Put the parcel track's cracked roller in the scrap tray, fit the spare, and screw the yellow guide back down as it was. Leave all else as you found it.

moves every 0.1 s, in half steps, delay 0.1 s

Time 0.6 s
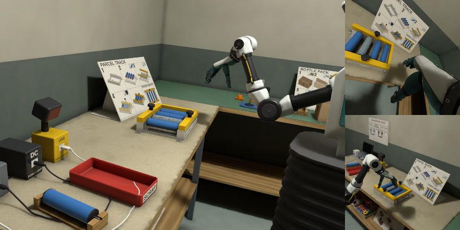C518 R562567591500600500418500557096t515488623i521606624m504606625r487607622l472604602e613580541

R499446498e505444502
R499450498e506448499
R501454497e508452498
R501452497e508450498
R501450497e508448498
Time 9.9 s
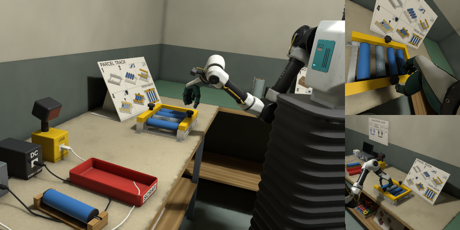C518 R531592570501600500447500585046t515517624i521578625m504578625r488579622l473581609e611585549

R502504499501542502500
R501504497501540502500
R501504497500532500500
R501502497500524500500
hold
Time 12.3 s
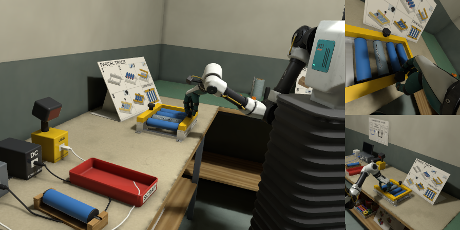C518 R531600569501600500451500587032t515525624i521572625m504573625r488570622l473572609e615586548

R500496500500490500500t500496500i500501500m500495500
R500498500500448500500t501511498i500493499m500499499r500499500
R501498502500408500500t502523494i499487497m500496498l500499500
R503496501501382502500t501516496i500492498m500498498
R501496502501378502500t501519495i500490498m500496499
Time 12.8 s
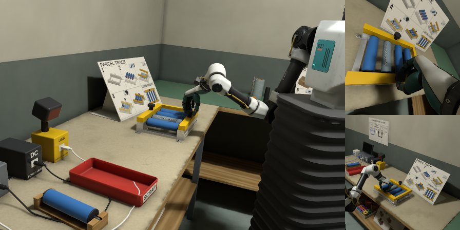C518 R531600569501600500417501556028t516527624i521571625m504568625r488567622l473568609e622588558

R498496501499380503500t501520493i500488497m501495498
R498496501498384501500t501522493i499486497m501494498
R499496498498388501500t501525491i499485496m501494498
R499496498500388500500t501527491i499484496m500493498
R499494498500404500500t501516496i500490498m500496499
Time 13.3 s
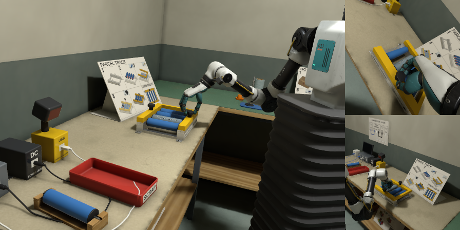C518 R531600569500600501404500474027t516528624i521572625m504568625r488567622l473568609e627582590

R499494498497442499500t501502500i500498500m500499500
R500496496497478499500t501497500i500501500m500501500r500502500l500502500
R500496496t500496500i500503500m500503500r500504500l500504500
Rt500492500i500506500m500507500r500510500l500511500
Rt499492500i500506500m501507500r500509500
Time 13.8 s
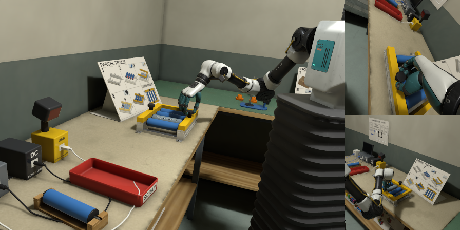C518 R531600569500600500418500442033t516524624i521574625m504571625r488569622l473571609e624573605

Ri500502500m500505500
hold
R502498499500516500500
R501498497500552500500
R503498496500588500500
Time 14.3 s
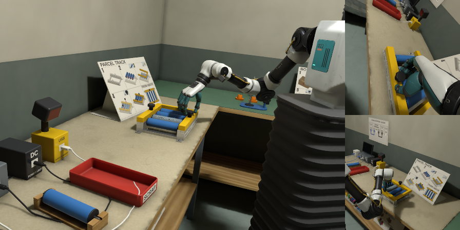C518 R531600569500600500415500447045t515517624i521577626m504577625r488577622l473579609e624573605

R502498495500610500500
R502496495503614501500
R502496495502616499500
R514496504502598499500
R538498525502562499500
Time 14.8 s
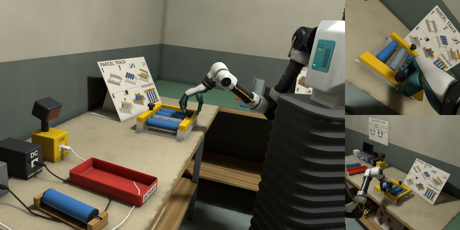C518 R532600569500600499407500538045t515517624i521577626m504577625r488577622l473579609e625588567

R550498526
R529498482
R490496430
R452496405
R440496425i502488500
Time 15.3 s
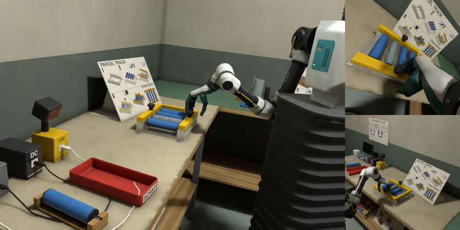C518 R534600566500600501413499549055t515517624i520588626m501585626r488577622l473579609e626589553

R454500495i501485499m502491499
R494500562i500496500m502491499r502494499
R548498590i500501500m501498500r501496499
R574496554r500499500
R547496482m500501500
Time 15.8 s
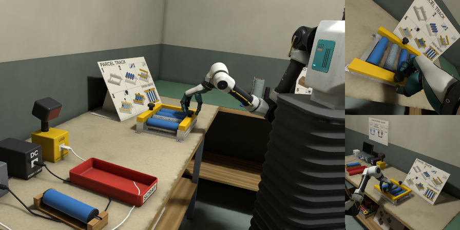C518 R536600573500600500412500547044t515516624i521576625m504576625r488577621l473579609e628589568

R495496426
R450496402
R435498424i503491500
R453500493i502484499m502491499
R494500562i501496500m501491499
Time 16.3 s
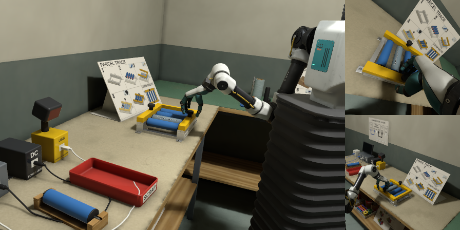C518 R530600561500600500412500548047t515517624i520578625m504579625r486582622l473579609e623588549

R549496589i501500500m500498500r501496499
R572496555m500501500r500499500
R544496481
R492496425m500501500r500501500
R451496399
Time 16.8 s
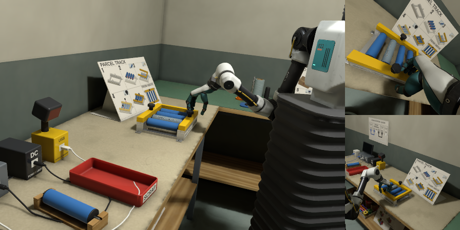C518 R538600571500600500412500548047t515517624i519580625m504577625r487577622l473579609e629589566

R437498423
R453500493i503484500m502491499
R494500562i501496500m502491499r502493500
R549496589i500499500m500498500
R573496552i500502500r500499500
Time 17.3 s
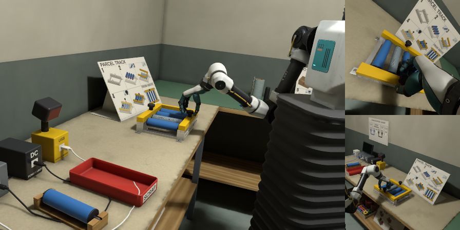C518 R530600568501600501412500548043t515517624i522575625m504576625r488577622l473579609e621588557

R545496483m500501500
R492496425i500501500m500501500
R450496402
R436498421i502491500
R453500493i502484500
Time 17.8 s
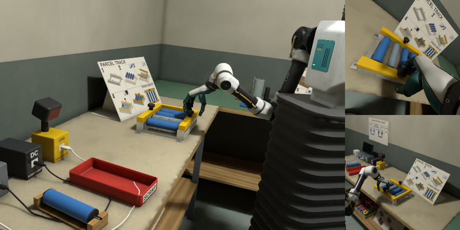C518 R533599564500600501413499549053t515517624i520583626m501587626r487579622l473579609e626589553

R493502560i501496500m502491499
R549498587i501500500m500498500r501496500
R573496552r500499500
R545496483m500501500
R492496425r500501500
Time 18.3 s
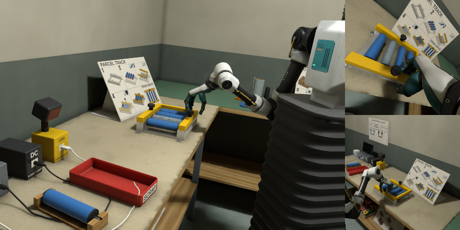C518 R537600573500600500412500547044t515517624i521576625m504576625r488577622l473579609e628589568

R450496402
R436498418i504491500
R459500479i502484499m502491499
R492500536i500496500m501490499r502493500
R511496555i501500500m500498500r501494500
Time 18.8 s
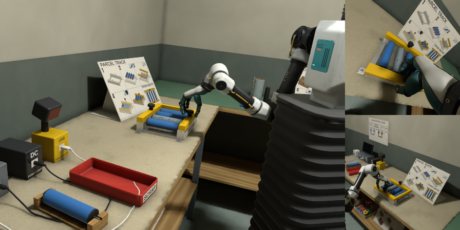C518 R529600562500600501412500548044t515517624i521575625m504577625r487580622l473579609e622588549

R513496538i500502500r500498500
hold
Rm500501500r500501500
R501496493
Rr500501500
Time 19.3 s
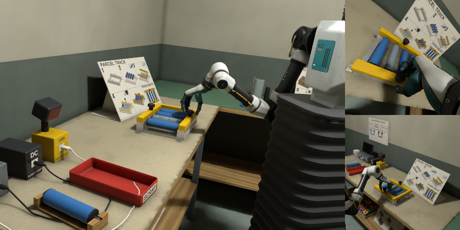C518 R531599568500600500412500547045t515517624i521577625m504576625r488577622l473579609e623589560

hold
R524498519
R550496539
R544496511
R511496453
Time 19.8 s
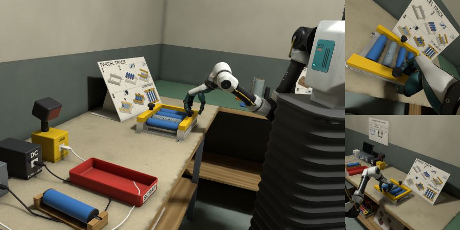C518 R536599573500600500412500547045t515517624i521577625m504577625r488577622l473579609e627589566

R467496411
R441496405
R444498457i503484500
R470500534i501493500m502489498
R523500585i500499500m501497499r501494499
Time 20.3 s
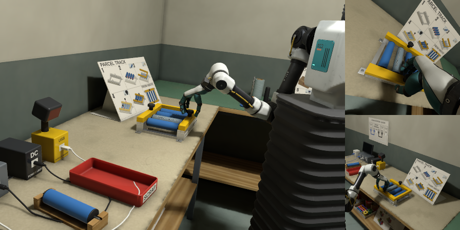C518 R529599561500600500412500548045t515517624i521576625m504578625r487580622l473579609e622588549

R570496581r500498500
R567496519
R521494450
R468496406r500501500
R438498399
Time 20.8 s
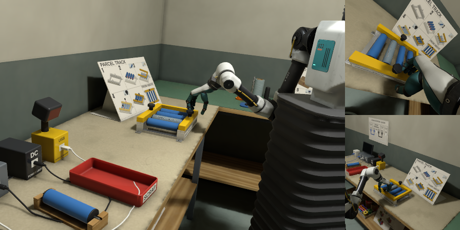C518 R537599569500600501412500548049t515517624i517585625m504576625r487577622l473579609e629589563

R448500448i503485500m501498500
R478502514i501492500m502488499
R505498556i501499500m500497500r501493499
R513496550500502500500
R511496526500524500500m500501500r500499500
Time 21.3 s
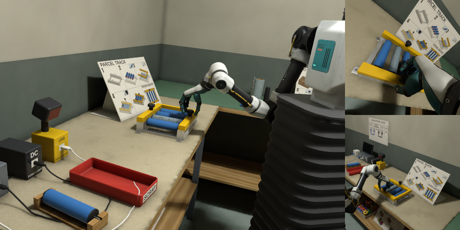C518 R530599566500600500412500547044t515517624i521575625m504576625r487577621l473579609e622588556

R505496504500554500500t500503500i500497500m500497500r500497500l500497500
R499496494500576500500t500505500i500495500m500496500r500495500l500494500
R497498490501582502500t501511499i499494500m500497500r500494500l500494500
R497498495503562501500t500504500i500496500m500496500l500496500
R502498499502530499500t500503500i500501500m500496500r500496500l500495500
